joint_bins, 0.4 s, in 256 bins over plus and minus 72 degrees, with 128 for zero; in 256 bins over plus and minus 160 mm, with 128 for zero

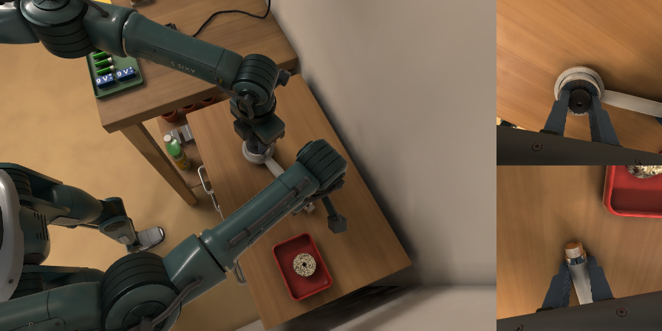R joints 62 8 -45 36 44 -87 -88, 621 -177 15, 1 3 -100, -96 -26 -1, 23. L joints 79 -12 -97 28 -91 78 -123, 580 -27 53, -1 0 -100, 30 -96 0, 26. Torso joints 505. Base. Camera 472 -304 636, 11 37 -92, 92 -38 -5

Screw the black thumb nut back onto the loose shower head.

128 128 128 128 128 128 128 112 128 128 128 128 128 128 128 113 128 128 128 128
